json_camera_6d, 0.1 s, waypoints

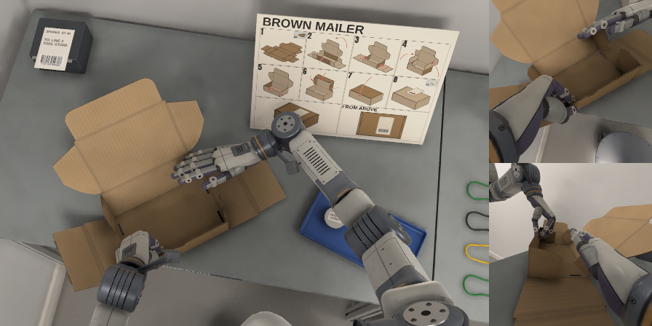R -68 66 1262, -43 75 51, -86 -17 -48, 30, tips 56 104 75, 26 144 97, 4 153 102, -18 145 98, -40 124 84. L -184 203 1192, 32 36 88, 38 80 -47, 0, tips 15 -39 124, 22 -51 126, 4 -51 124, -13 -50 121, -26 -48 108. Camera 1245, -1 -33 -94
{"right": {"position": [-0.068, 0.066, 1.262], "rotation": [0.275, 0.643, -0.714, -0.859, -0.170, -0.484], "gripper": 0.030, "thumb": [0.056, 0.104, 0.075], "index": [0.026, 0.144, 0.097], "middle": [0.004, 0.153, 0.102], "ring": [-0.018, 0.145, 0.098], "little": [-0.040, 0.124, 0.084]}, "left": {"position": [-0.184, 0.203, 1.192], "rotation": [0.867, -0.484, -0.114, 0.383, 0.796, -0.468], "gripper": 0.000, "thumb": [0.015, -0.039, 0.124], "index": [0.022, -0.051, 0.126], "middle": [0.004, -0.051, 0.124], "ring": [-0.013, -0.050, 0.121], "little": [-0.026, -0.048, 0.108]}}

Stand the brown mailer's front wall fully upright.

{"right": {"position": [-0.062, 0.083, 1.271], "rotation": [0.302, 0.743, -0.598, -0.821, -0.116, -0.559], "gripper": 0.030, "thumb": [0.055, 0.104, 0.074], "index": [0.027, 0.143, 0.097], "middle": [0.004, 0.153, 0.102], "ring": [-0.018, 0.145, 0.098], "little": [-0.039, 0.123, 0.086]}, "left": {"position": [-0.184, 0.203, 1.193], "rotation": [0.868, -0.484, -0.113, 0.383, 0.795, -0.471], "gripper": 0.000, "thumb": [0.020, -0.073, 0.105], "index": [0.019, -0.028, 0.115], "middle": [0.004, -0.047, 0.122], "ring": [-0.012, -0.048, 0.120], "little": [-0.026, -0.047, 0.109]}}
